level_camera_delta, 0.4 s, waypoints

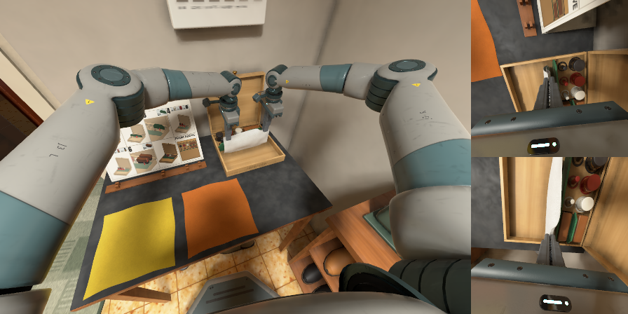R 150 474 655, -3 99 12, -33 -13 94, 2. L -36 474 589, -5 99 12, -34 -13 93, 3. Head -11 46. Camera 593, 0 72 69, 100 0 0

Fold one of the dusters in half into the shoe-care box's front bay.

R512530463521499508498 L513530463521500507503 E500500
